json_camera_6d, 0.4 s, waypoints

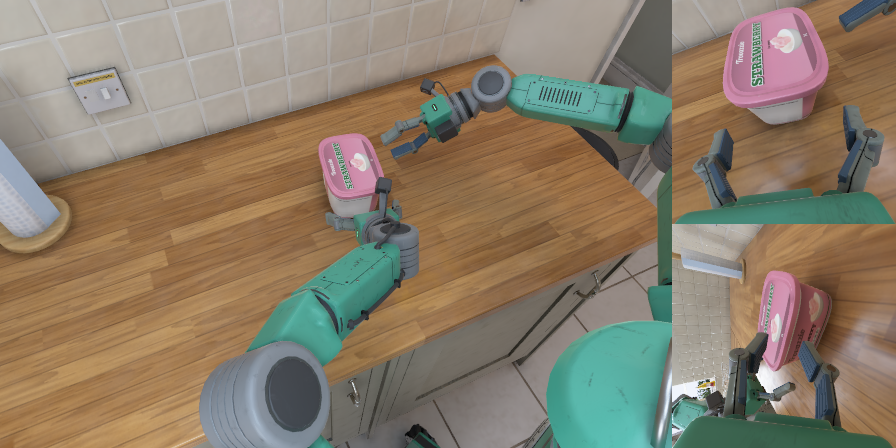R 116 -161 946, -85 45 29, 48 41 77, 41. L 52 -26 922, -19 -31 93, 97 -19 14, 116. Base. Camera 792, 0 -58 -81
{"right": {"position": [0.116, -0.161, 0.946], "rotation": [-0.230, -0.793, 0.564, 0.480, 0.412, 0.774], "gripper": 0.041}, "left": {"position": [0.052, -0.026, 0.922], "rotation": [-0.129, -0.931, -0.342, 0.973, -0.186, 0.139], "gripper": 0.116}, "base": [0.000, 0.000, 0.000]}

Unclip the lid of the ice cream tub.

{"right": {"position": [0.092, -0.149, 0.953], "rotation": [-0.231, -0.793, 0.564, 0.480, 0.412, 0.775], "gripper": 0.041}, "left": {"position": [0.039, -0.060, 0.966], "rotation": [-0.129, -0.930, -0.344, 0.972, -0.187, 0.140], "gripper": 0.116}, "base": [0.000, 0.000, 0.000]}
